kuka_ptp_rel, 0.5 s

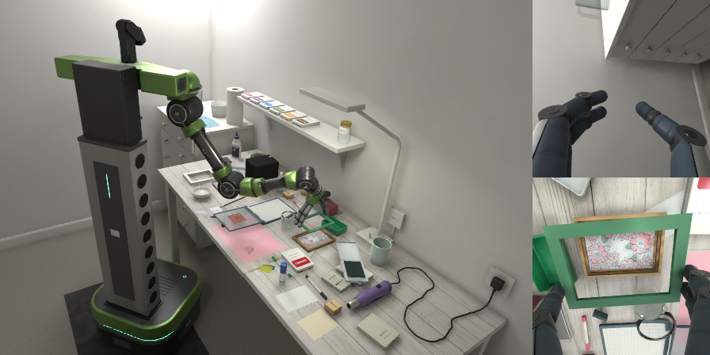R joints 89 30 85 32 -90 132, 150 -811 99, 0 1 -100, -83 56 1, 126, tips 0 -80 142, 12 81 143, -12 80 143. L joints 24 3 136 2 -109 -2, 542 411 241, 87 35 -34, -32 -12 -94, 36, tips 0 27 145, 12 -26 147, -12 -26 146. Torso joints 519. Base. Camera -1262 -1054 1024, 84 28 -46, 34 -94 5

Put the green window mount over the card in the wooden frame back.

R: PTP_REL {A1 0.37, A2 -0.75, A3 -2.19, A4 0.02, A5 2.67, A6 -1.53}
L: GRIP(36.3)
